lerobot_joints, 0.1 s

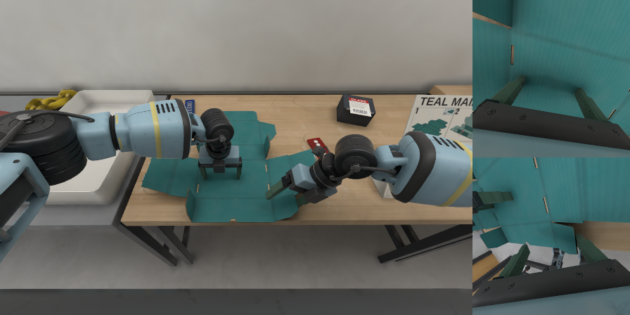R joints 101 53 -93 118 -90 55 -119, 422 -133 858, 0 50 -87, 0 -87 -50, 90. L joints 109 15 -102 81 -95 75 -112, 529 48 815, 1 0 -100, 1 -100 0, 99. Torso joints 415. Base. Head 0 50. Camera 185 0 1317, 64 0 -77, 0 -100 0
{"right_j1.pos": 101.2, "right_j2.pos": 53.4, "right_j3.pos": -92.6, "right_j4.pos": 118.5, "right_j5.pos": -90.3, "right_j6.pos": 55.0, "right_j7.pos": -119.3, "right_grip.pos": 82, "left_j1.pos": 109.0, "left_j2.pos": 15.0, "left_j3.pos": -102.1, "left_j4.pos": 80.9, "left_j5.pos": -94.6, "left_j6.pos": 75.2, "left_j7.pos": -112.1, "left_grip.pos": 90, "t1.pos": 414.9, "forward.pos": 0.0, "left.pos": 0.0, "turn_left.pos": 0.0, "pan.pos": 0.0, "tilt.pos": 50.0}

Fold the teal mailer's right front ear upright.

{"right_j1.pos": 102.3, "right_j2.pos": 51.5, "right_j3.pos": -91.6, "right_j4.pos": 118.9, "right_j5.pos": -90.1, "right_j6.pos": 55.8, "right_j7.pos": -116.6, "right_grip.pos": 73, "left_j1.pos": 108.2, "left_j2.pos": 14.8, "left_j3.pos": -102.6, "left_j4.pos": 80.3, "left_j5.pos": -95.0, "left_j6.pos": 74.5, "left_j7.pos": -112.4, "left_grip.pos": 91, "t1.pos": 414.4, "forward.pos": 0.0, "left.pos": -0.1, "turn_left.pos": 0.0, "pan.pos": 0.0, "tilt.pos": 50.0}
